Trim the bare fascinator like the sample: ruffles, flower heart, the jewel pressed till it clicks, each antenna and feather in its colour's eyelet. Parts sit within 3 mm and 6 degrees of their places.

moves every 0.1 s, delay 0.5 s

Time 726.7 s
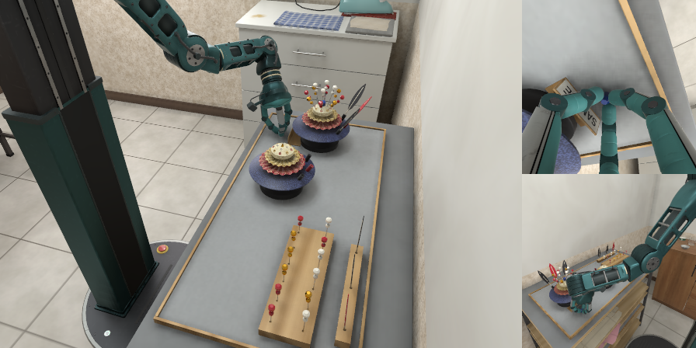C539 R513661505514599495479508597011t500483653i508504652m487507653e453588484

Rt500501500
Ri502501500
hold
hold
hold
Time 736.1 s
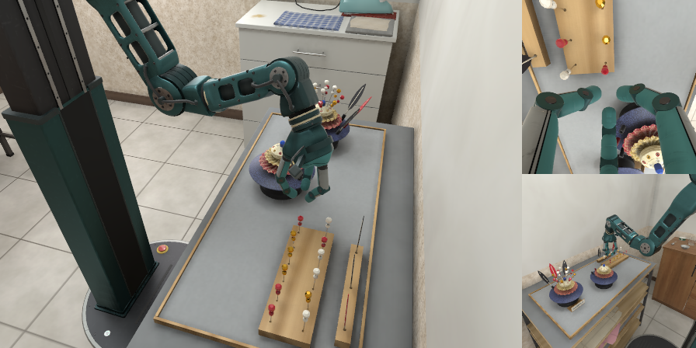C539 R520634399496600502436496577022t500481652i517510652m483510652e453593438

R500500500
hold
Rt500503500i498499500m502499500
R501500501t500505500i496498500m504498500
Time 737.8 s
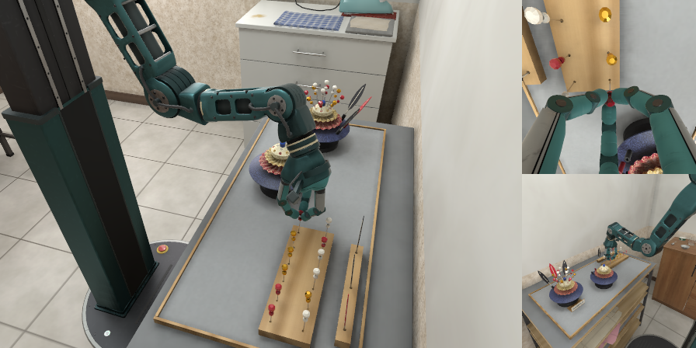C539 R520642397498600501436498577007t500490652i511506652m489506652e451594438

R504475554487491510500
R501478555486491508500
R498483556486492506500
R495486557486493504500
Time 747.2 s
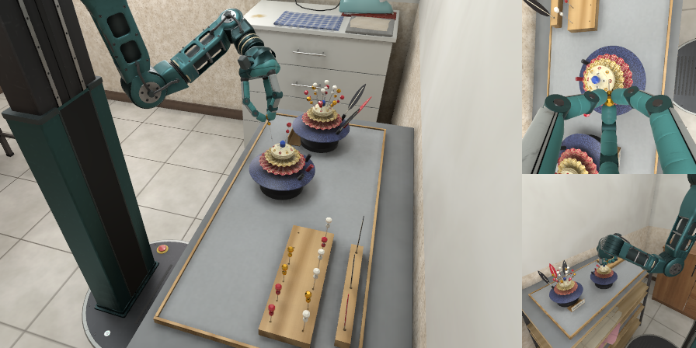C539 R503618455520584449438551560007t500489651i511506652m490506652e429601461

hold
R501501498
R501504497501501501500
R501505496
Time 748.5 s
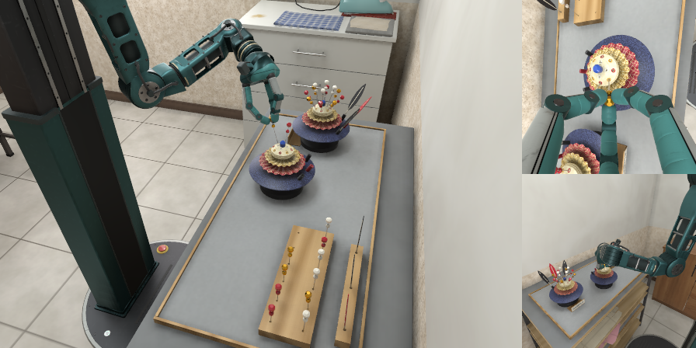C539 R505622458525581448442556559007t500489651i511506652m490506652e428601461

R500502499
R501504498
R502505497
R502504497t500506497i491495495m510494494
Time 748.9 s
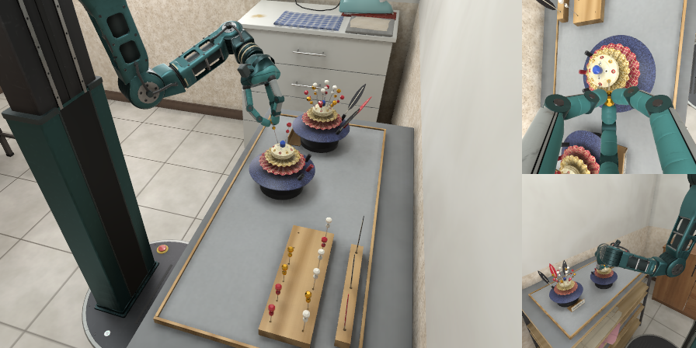C539 R505623457525581448442556559007t500489651i511506652m490506652e428601461

Rt500502499i497498498m503498498
R500501499t500499500i501500500m499500500
Rt500499500
Rt500498500i501501500m499501500
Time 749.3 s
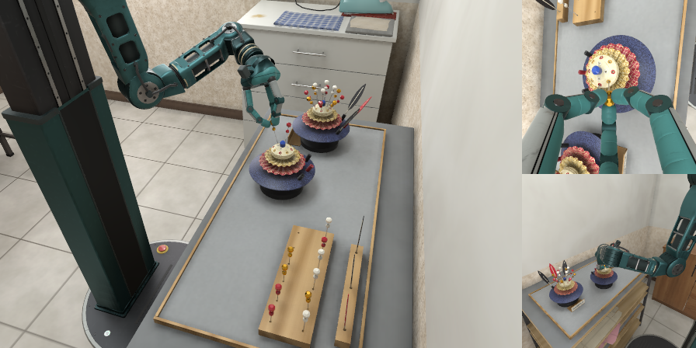C539 R506624457525581448442556559007t500489651i511506652m490506652e428601461

hold
R499499500t500498500i502501500m499501500
R498493504t500497500i503502500m497502500
R497486506501500500500
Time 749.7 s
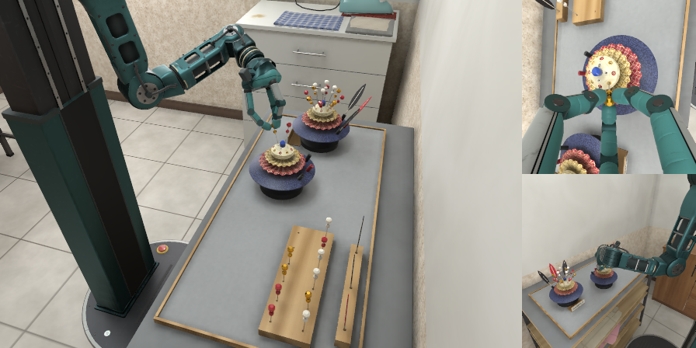C539 R506625456525581448442556559009t500488652i512507652m489506652e428601460

R500479499504503500500t500497500m497502500
R504476487507506502500i501501500
R510474471509509502500
R514474459510509503500
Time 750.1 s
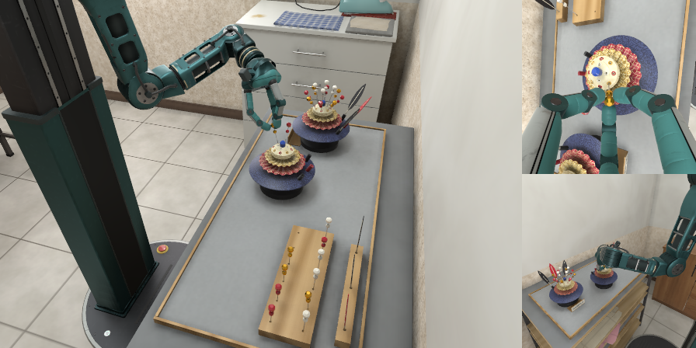C539 R506625456525581448442556559013t500485652i513507652m488507652e427601460

R517477452511509503500
R518482449511509502500i501500500
R519488448510509502500
R519493447509509502500
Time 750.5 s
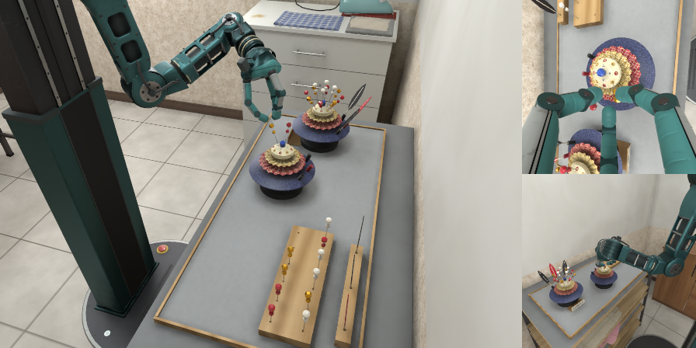C539 R506617455523584451444552564020t500482652i516509652m484509652e430601462

R519499447509509502500
R518505447509509502500
R518511448509509502500
R518517450509508502500
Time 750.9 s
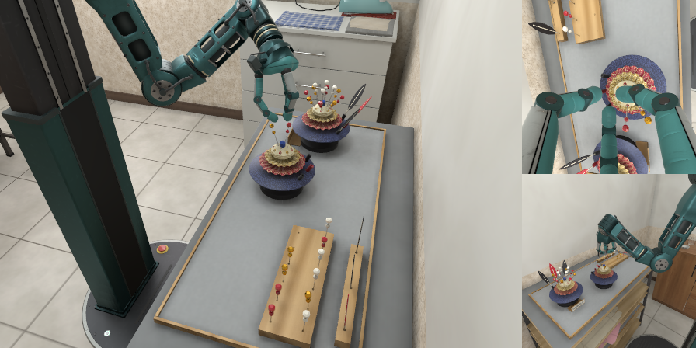C539 R512609437514592463451539578021t500481652i516509652m484509652e442598459

R517523453509508501500
R516528455509508501500
R514533459508508501500
R513539463508507501500
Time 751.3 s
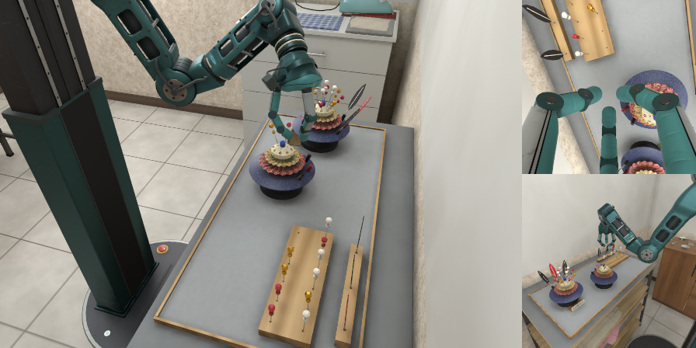C539 R519608416506596474461526588021t500481652i517510652m484509652e454594451

R511544469507506501500
R509547476506506501500
R505544486505505501500
R503539494503503501500
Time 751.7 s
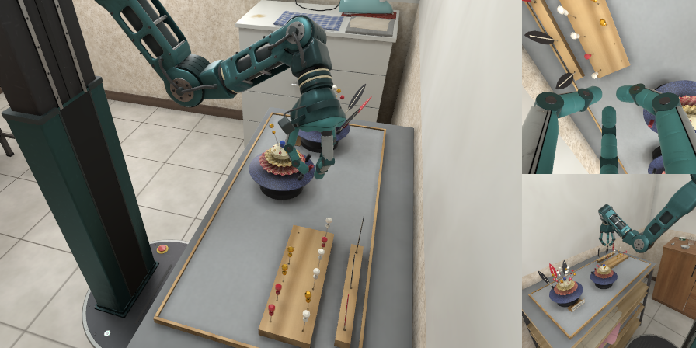C539 R526616396501599487471512595021t500481652i517510652m484509652e463588439

R501530499501501500500
R500521501
R500511501
hold
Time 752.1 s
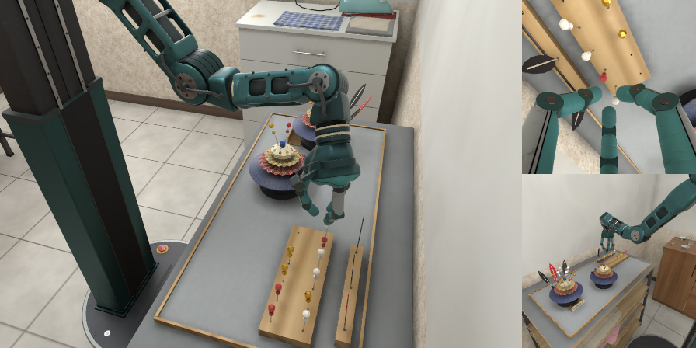C539 R530633383498600498480501598021t500481652i517510652m484509652e468581429

hold
hold
Rt500503500i497498500m504498500
R500500500500501500500
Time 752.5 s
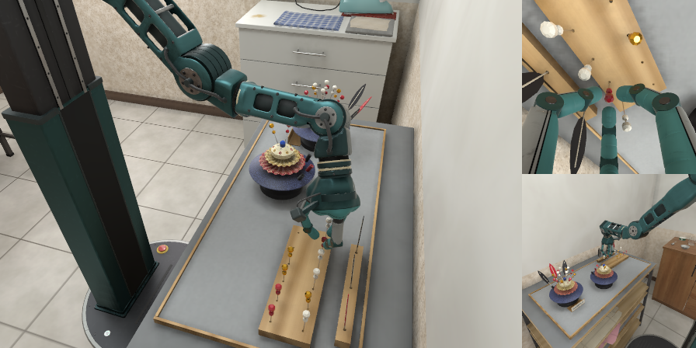C539 R531646381497600502483498599021t500481652i517510652m484509652e471578427

Rt500503500i497498500m504498500
R500500500t500503501i496498500m504498500
Rt500503501m504498500
R500498500t500504500i496498500m504497500
R501490500t500501499i499499499m502499499
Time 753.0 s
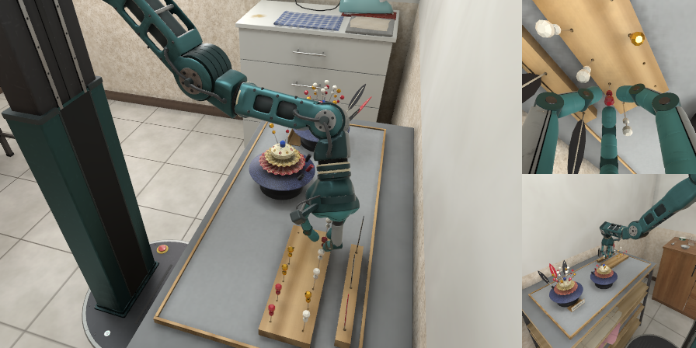C539 R531647381497600501483498598020t500482652i516509652m484509652e471578427

R500481501500500499500t500505497i494496496m507496496
R498475505500501497500t500509495i489494493m511493492
R493475511499502495500t500511494i487492492m513492491
R486476523498502492500t500510495m513493492
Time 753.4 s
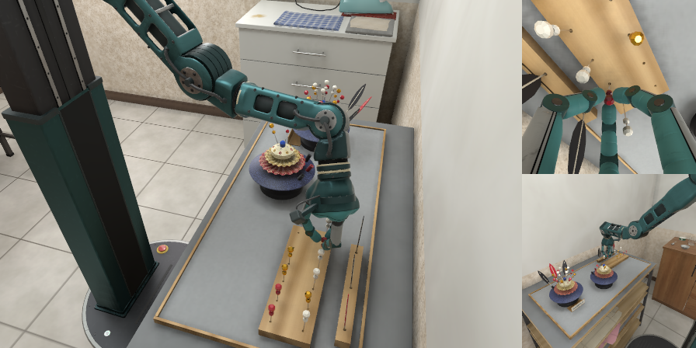C539 R531647381497600501484498599011t500486653i512507652m489506653e471577427

R479479534498503490500i488493493
R474481543498504489500
R472481547497504489500
R471483548497503489500
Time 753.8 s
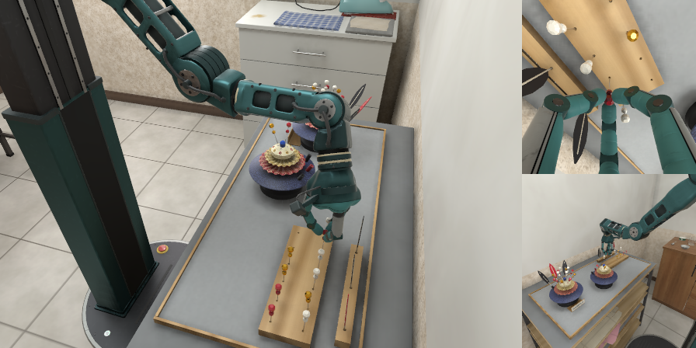C539 R531641382499600501484499599008t500487652i511506652m490506652e469580428

R471484548498503490500
R472486549498504490500
R472487549498504490500
R472488550498504489500
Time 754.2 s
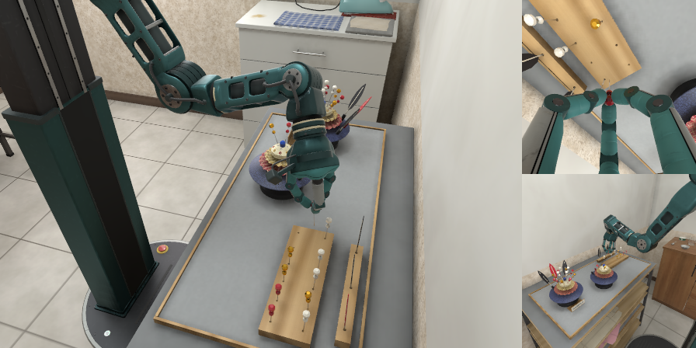C539 R524631394513599498488504599007t500488652i511506651m491505652e456591438

R472488550498504489500
R473490550498504489500
R474491549498504489500
R478494544498503488500
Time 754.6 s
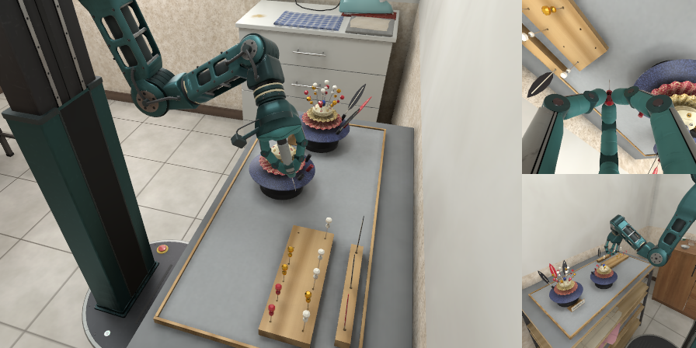C539 R513624413528596492494510599007t500488652i511506651m491505652e438599449

R483498536498503489500
R491504524498503491500
R499508512499502494500
R503507504
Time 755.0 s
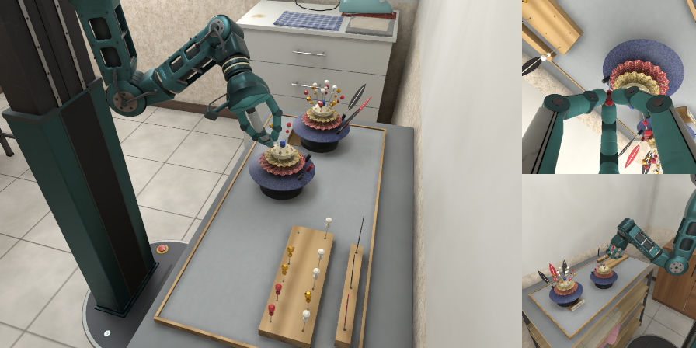C539 R502619434542590487502514599007t500488652i511506651m491505652e421602454

hold
hold
hold
R501502500
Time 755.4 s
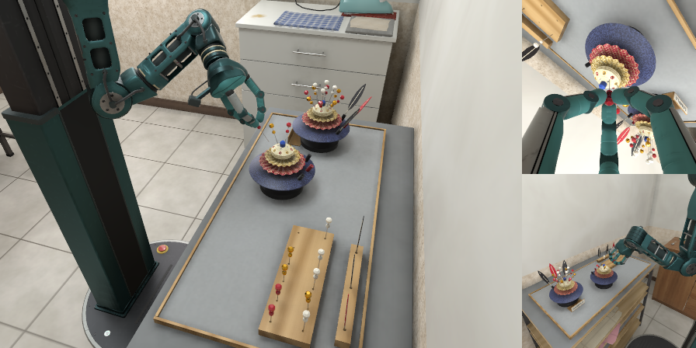C539 R495618448554582481509517598007t500488652i511506651m491505652e411602451

R503504499499500500500
R504505499
R503504499
R502504499
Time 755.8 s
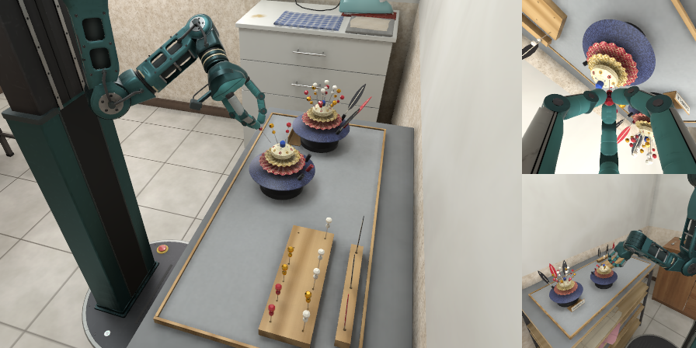C539 R496619449556581481510516598007t500488652i511506651m491505652e411602450

R502504499
R503504499
R503503499
hold
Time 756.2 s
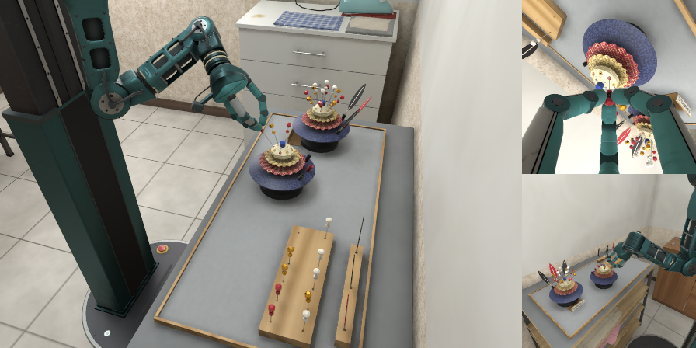C539 R497621449556580480510517598007t500488652i511506651m491505652e411602450

hold
R500500500
hold
R500501500
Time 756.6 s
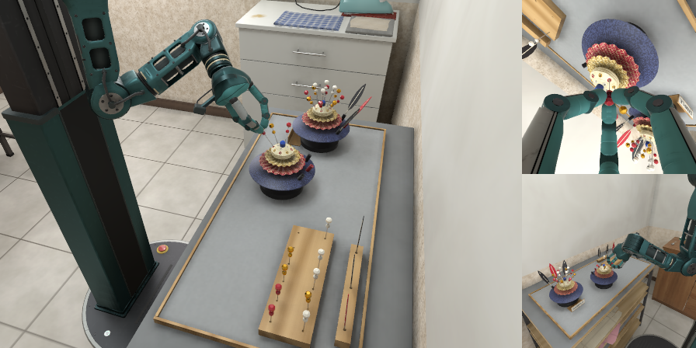C539 R498622449556580480510517598007t500488652i511506651m491505652e411602451

R501502500
R502503499
R503504499
R503504499t500507497i491494495m509495495
R502503499t500502499i497498498m503498498
Rt500499500i501500500m499500500
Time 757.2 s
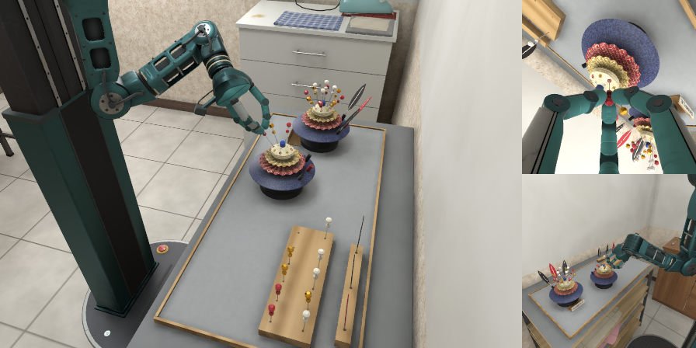C539 R498623448556580480510517598007t500488652i511506651m491505652e411602451

R500500500t500499500i501501500
Rt500499500i501501500m499501500
hold
R500499500t500498500i501501500m499501500
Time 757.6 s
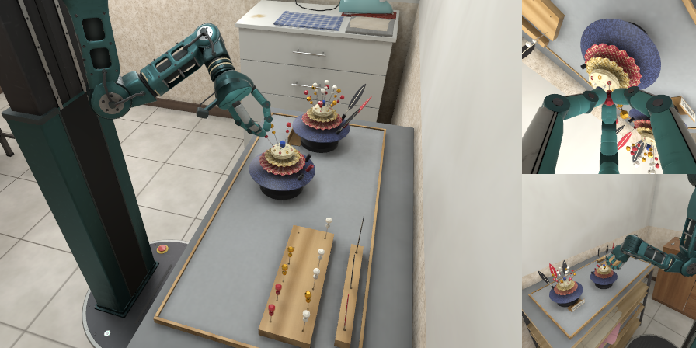C539 R499624448556580480510517598008t500487652i511506651m491505652e411602451

R496493501t500497500i503502500m498501500
R492484501500500501500i502501500m496502500
R494475495501499503500t500498500i502501500m496502500
R500468486502498506500t500498500m497502500
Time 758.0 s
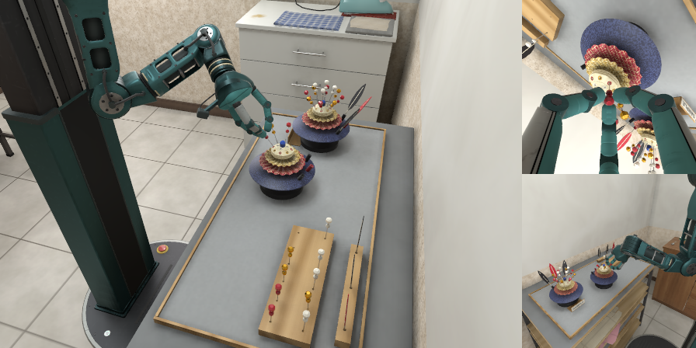C539 R499625448556580480510517598012t500486652i513507652m489507652e411602451

R509465474502498508500i502501500
R514465464502498509500
R517468457502497509500
R517472453502497509500
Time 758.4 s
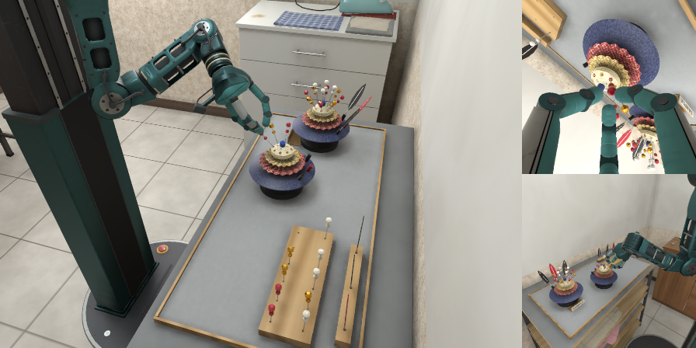C539 R497620448555581480510517598017t500483652i515509652m486508652e411602451

R515477450501497509500i500500501
R514483448501497509500
R513489447502497508500
R512495446502497508500
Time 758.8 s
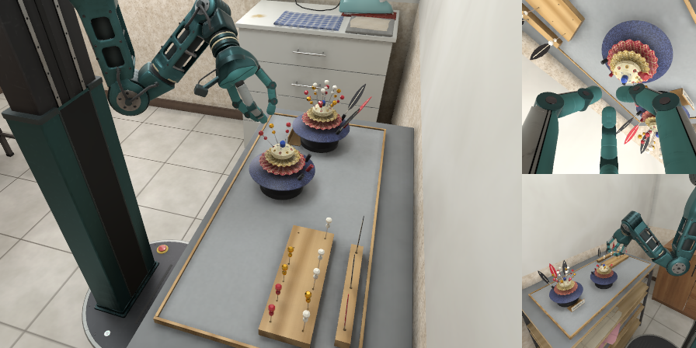C539 R501607437547587485505514599021t500481652i517510652m484509652e422602455

R510501445501497508500
R508506445501498509500
R505512446502498508500
R504518448502498508500
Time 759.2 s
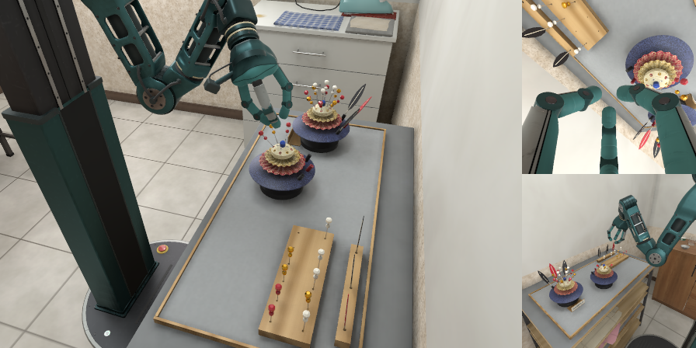C539 R507598417536593490498511599022t500481652i517510653m484509652e442598450

R502524450501497507500
R501528453501497507500
R498533456501498507500
R497537460501498507500
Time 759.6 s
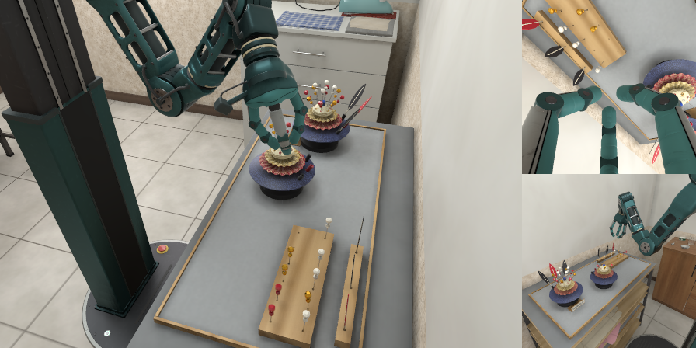C539 R510599394524597494493507599022t500481652i517510653m484509652e453593437

R496542463501498507500
R496545467501498506500
R496547472500498506500
R495549478500498505500
